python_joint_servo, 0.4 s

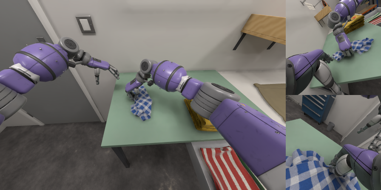R joints 102 8 -72 54 91 -70 -53, 587 53 820, 0 -10 -100, -3 100 -10, 0, tips 15 40 124, 22 52 126, 3 50 126, -13 47 121. L joints 107 39 -67 56 107 -72 -57, 647 206 917, 2 -7 -100, -37 93 -8, 96, tips 15 12 123, 21 -106 124, 4 -106 125, -12 -107 121. Torso joints 368. Base. Head 0 45. Camera 186 0 1250, 71 0 -71, 0 -100 0
right.servo_j([1.773, 0.140, -1.264, 0.940, 1.583, -1.219, -0.925])
right.gripper.move(0.000)
right.move_thumb(0.015, 0.040, 0.124)
right.move_index(0.022, 0.052, 0.126)
right.move_middle(0.003, 0.050, 0.126)
right.move_ring(-0.013, 0.047, 0.121)
left.servo_j([1.874, 0.675, -1.166, 0.979, 1.873, -1.262, -1.003])
left.gripper.move(0.096)
left.move_thumb(0.015, 0.012, 0.123)
left.move_index(0.021, -0.106, 0.124)
left.move_middle(0.004, -0.106, 0.125)
left.move_ring(-0.012, -0.107, 0.121)
torso.move(0.368)
base.move(0.000, 0.000, 0.000)
head.move(-0.001, 0.784)

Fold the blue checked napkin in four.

right.servo_j([1.786, 0.197, -1.227, 1.018, 1.601, -1.238, -0.890])
right.move_thumb(0.020, 0.074, 0.106)
right.move_index(0.018, 0.028, 0.114)
right.move_middle(0.005, 0.039, 0.119)
left.move_thumb(0.015, 0.013, 0.123)
left.move_index(0.021, -0.106, 0.125)
